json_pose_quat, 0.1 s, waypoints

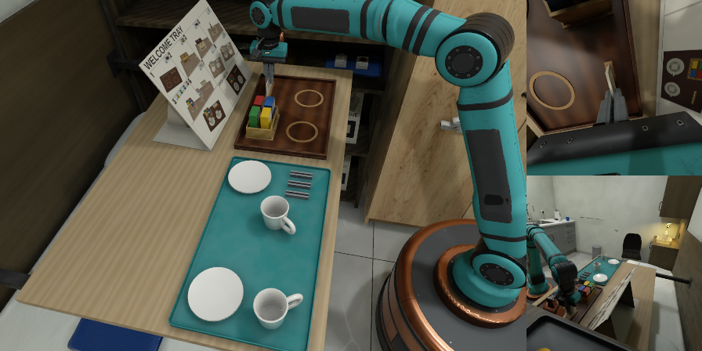R 823 -344 62, 1 0 -100, 100 6 1, 3. Camera 544 644 727, 20 -64 -74, -96 -27 -4
{"arm": {"position": [0.823, -0.344, 0.062], "rotation": [0.002, 0.686, 0.728, 0.002], "gripper": 0.003}}

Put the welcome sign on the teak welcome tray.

{"arm": {"position": [0.823, -0.344, 0.061], "rotation": [-0.001, 0.681, 0.732, 0.000], "gripper": 0.015}}
